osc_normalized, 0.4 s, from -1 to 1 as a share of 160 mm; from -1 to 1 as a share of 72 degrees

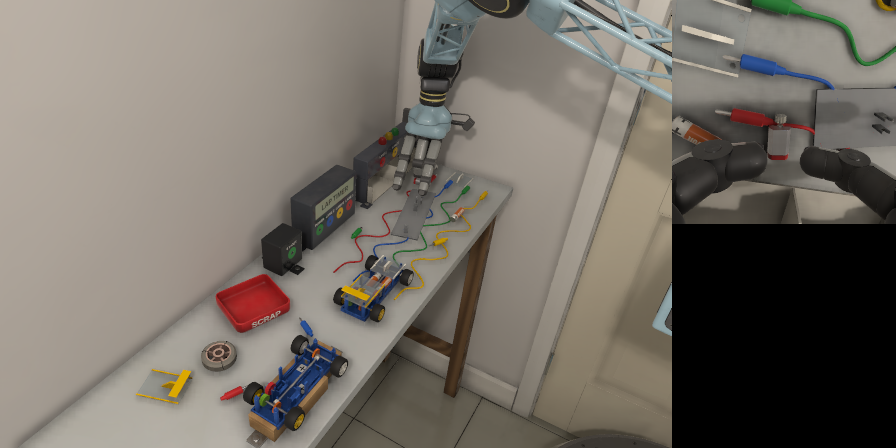R 774 -171 38, -4 8 -100, -33 94 9, 23, tips 0 -24 158, 30 124 157, 0 22 160, -30 124 157. Camera 140 865 730, 54 -61 -58, -74 -67 1

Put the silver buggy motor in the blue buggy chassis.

[-0.003, 0.001, -0.083, -0.021, -0.010, 0.056, 0.69, 0.000, 0.000, 0.000, 0.000, 0.000, 0.000, 0.000, 0.000, 0.000, 0.000, 0.000, 0.000]
